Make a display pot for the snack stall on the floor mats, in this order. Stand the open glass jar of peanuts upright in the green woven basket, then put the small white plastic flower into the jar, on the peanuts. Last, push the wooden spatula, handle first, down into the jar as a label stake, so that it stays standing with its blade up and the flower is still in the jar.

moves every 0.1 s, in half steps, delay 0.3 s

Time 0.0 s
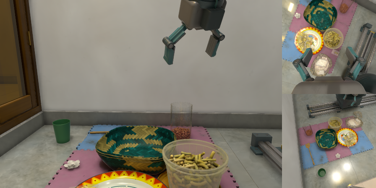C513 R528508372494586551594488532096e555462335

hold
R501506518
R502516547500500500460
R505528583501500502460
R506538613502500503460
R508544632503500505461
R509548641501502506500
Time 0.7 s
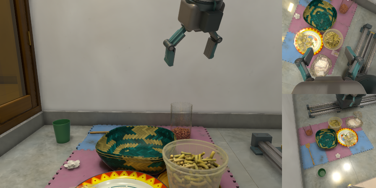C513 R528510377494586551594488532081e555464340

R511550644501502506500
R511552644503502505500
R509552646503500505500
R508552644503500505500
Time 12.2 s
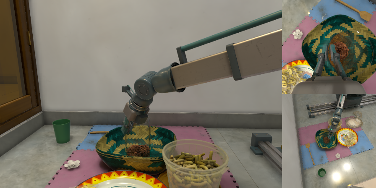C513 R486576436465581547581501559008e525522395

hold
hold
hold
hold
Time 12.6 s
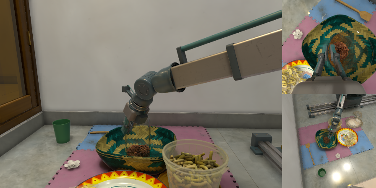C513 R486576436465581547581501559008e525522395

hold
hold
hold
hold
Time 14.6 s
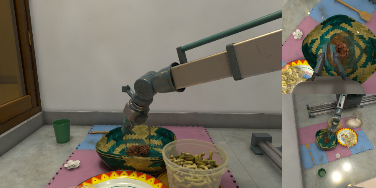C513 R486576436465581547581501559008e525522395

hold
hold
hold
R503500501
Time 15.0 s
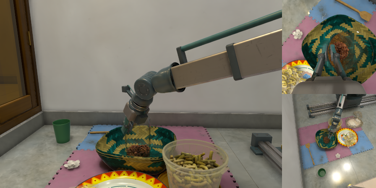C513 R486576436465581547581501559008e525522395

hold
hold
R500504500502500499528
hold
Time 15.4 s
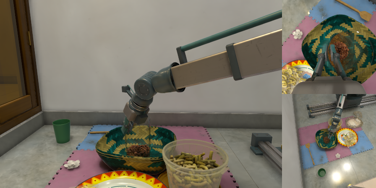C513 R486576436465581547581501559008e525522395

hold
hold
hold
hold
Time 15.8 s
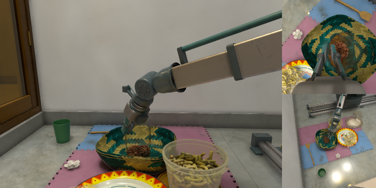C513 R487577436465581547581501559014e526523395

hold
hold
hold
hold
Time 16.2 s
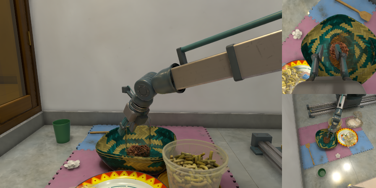C513 R486577436465581547581500559036e525523395

hold
hold
hold
hold
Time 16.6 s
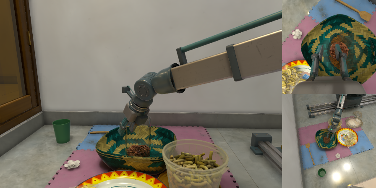C513 R486577436465581547581500559036e525523395

hold
hold
hold
hold
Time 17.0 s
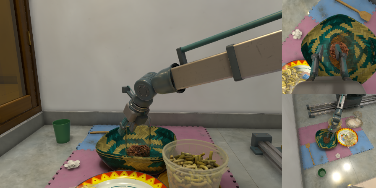C513 R486577436465581547581500559036e525523395

hold
hold
hold
hold
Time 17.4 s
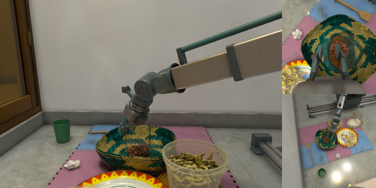C513 R486577436465581547581500559036e525523395

hold
hold
hold
hold
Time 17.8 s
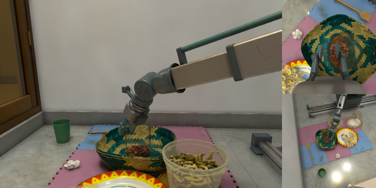C513 R486577436465581547581500559036e525523395

hold
hold
hold
hold
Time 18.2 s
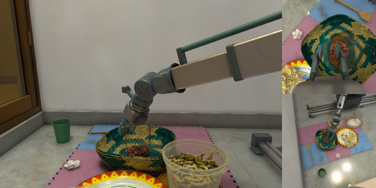C513 R486577436465581547581500559036e525523395

hold
hold
hold
hold
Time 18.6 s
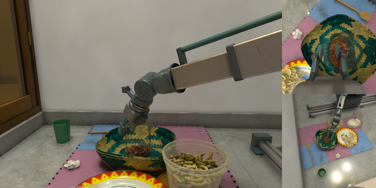C513 R486577436465581547581500559036e525523395

hold
hold
hold
hold
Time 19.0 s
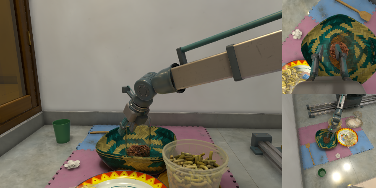C513 R486577436465581547581500559036e525523395

hold
hold
hold
hold
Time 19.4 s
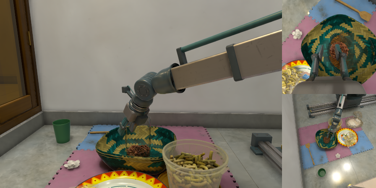C513 R486577436465581547581500559036e525523395

hold
hold
hold
hold
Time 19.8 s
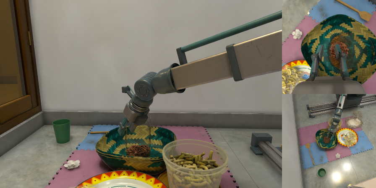C513 R486577436465581547581500559036e525523395

hold
hold
hold
hold
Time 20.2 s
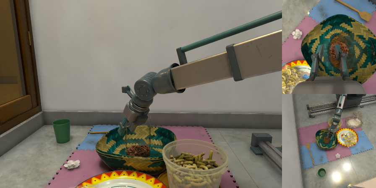C513 R486577436465581547581500559036e525523395

hold
hold
hold
hold
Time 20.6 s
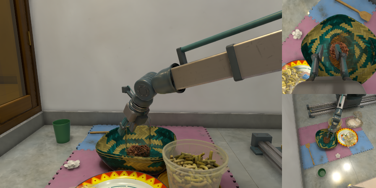C513 R486577436465581547581500559036e525523395

hold
hold
hold
hold
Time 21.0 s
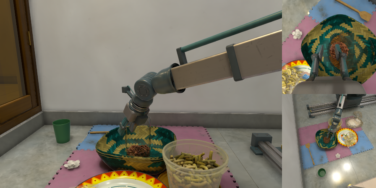C513 R486577436465581547581500559036e525523395

hold
hold
hold
hold
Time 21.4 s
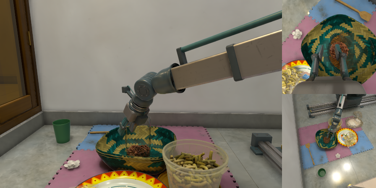C513 R486577436465581547581500559036e525523395

hold
hold
hold
hold
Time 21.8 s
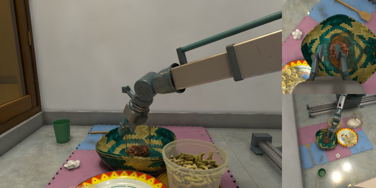C513 R486577436465581547581500559036e525523395

hold
hold
hold
R500472500
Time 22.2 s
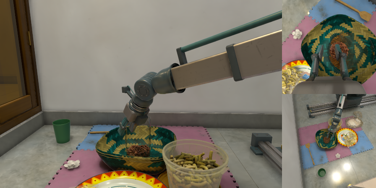C513 R486577436465581547581500559036e525523395

R498442501
R490406499
R476392495500498500526
R441410491
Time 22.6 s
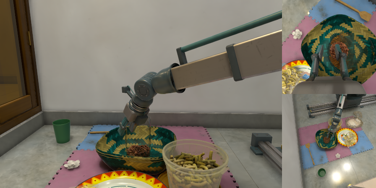C513 R486575436465581547581500559036e525520395

R406444486500496500500
R379490483500494500500
R367522483501494502500
R369548482503494501500
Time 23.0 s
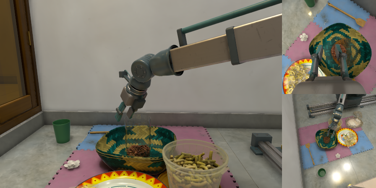C513 R482560435465581547580500560047e519508394

R373562482504494502500
R380576482501494502500
R386584484501494502500
R396594485501494502500
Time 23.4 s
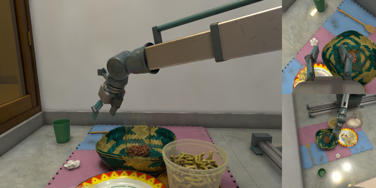C513 R461563433463581546578500562062e500513393

R409600487501494502500
R432596491
R454584492
R476556495501498502500
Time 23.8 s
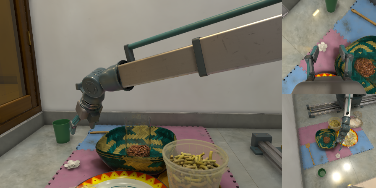C513 R445574430462580546577500564062e488522392

hold
hold
hold
hold
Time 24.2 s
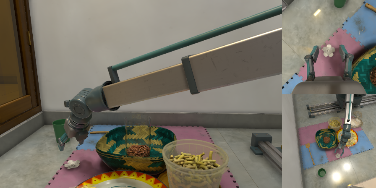C513 R435589429460579546575500566062e479536392

hold
hold
hold
hold
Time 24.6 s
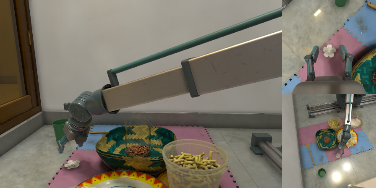C513 R435590429460579546575500566062e479536392

hold
hold
hold
hold
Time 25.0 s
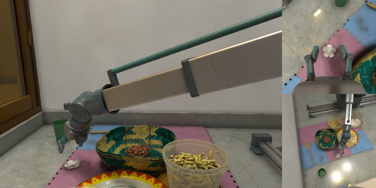C513 R435589429460579546575500566062e479536392

hold
hold
hold
hold
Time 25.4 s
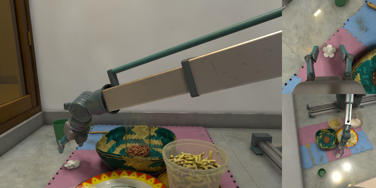C513 R435589429460579546575500566062e479536392

hold
hold
R500524500
R498548501
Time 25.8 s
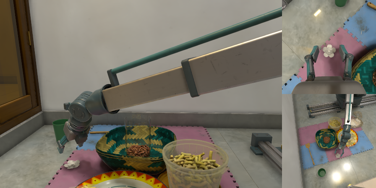C513 R435589429460579546575500566062e479536392

R498572501
R498578501
R500568500
R500552500
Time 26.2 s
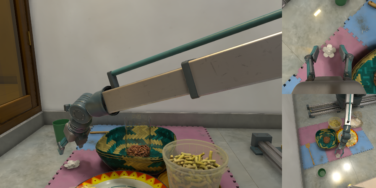C513 R435594429460579546575500566062e479541392

R500530500
hold
hold
hold
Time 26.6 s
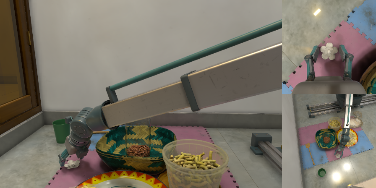C513 R435604429460579546575500566062e479550392

hold
hold
hold
hold
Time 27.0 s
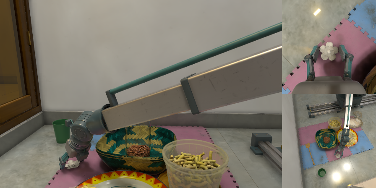C513 R435605429460579546575500566062e479550392

hold
hold
hold
hold
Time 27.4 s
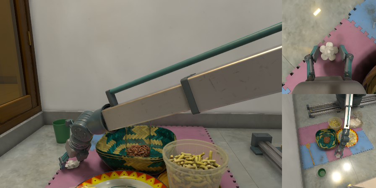C513 R435605429460579546575500566062e479550392

hold
hold
hold
hold
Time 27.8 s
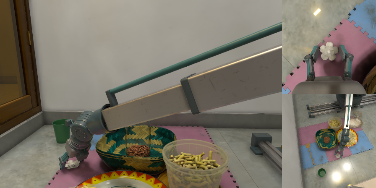C513 R435605429460579546575500566062e479550392

hold
hold
hold
hold
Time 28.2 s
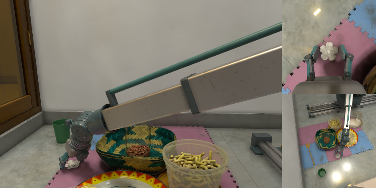C513 R435605429460579546575500566062e479550392

hold
R500500500500500500479
hold
hold
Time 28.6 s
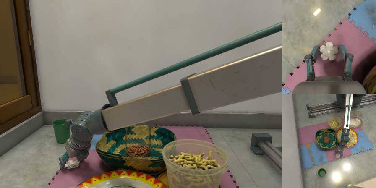C513 R435605429460579546575500566062e479550392

hold
hold
hold
hold
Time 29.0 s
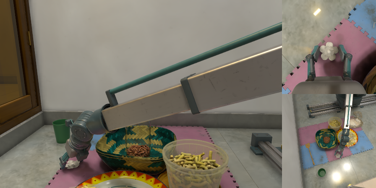C513 R435605429460579546575500566050e479550392

hold
hold
hold
R500502500500500500497
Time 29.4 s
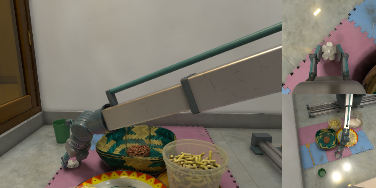C513 R435605429460579546575500566043e479550392

hold
hold
hold
hold
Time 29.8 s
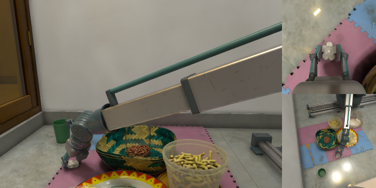C513 R435605429460579546575500566043e479550392

hold
hold
hold
hold
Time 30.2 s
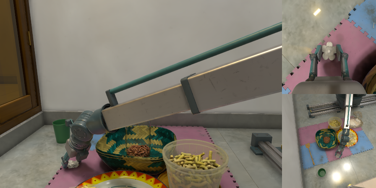C513 R435605429460579546575500566042e479550392

hold
hold
hold
R502472499
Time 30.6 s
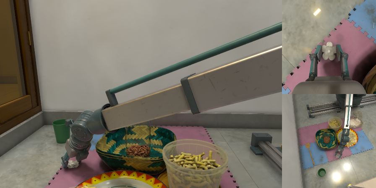C513 R435605429460579546575500566042e479550392

R505440501497502499500
R518402503492510498500
R535384507485520495500
R551382512476528491500
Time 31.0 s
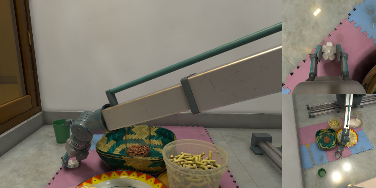C513 R435604429460579546575500566042e479547392

R566388514471534489500
R577398517468536489500
R587406518468538489500
R596414520468538489500
